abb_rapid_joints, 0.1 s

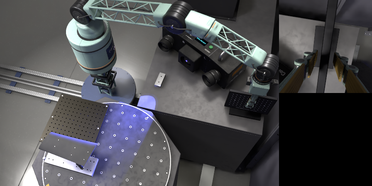R joints 14 67 41 0 73 -15, 1077 -250 133, 0 0 -100, 2 -100 0, 48. Torso joints 211. Camera 825 -1145 1644, -21 45 -87, 95 29 -8
MoveAbsJ [13.5,67.0,40.6,0.2,72.5,-14.7], vmax, fine, tool0;
g_MoveTo 48.5;
Set_torso [211.2];

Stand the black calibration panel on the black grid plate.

MoveAbsJ [13.4,66.8,41.2,-0.2,71.8,-14.6], vmax, fine, tool0;
g_MoveTo 8.5;
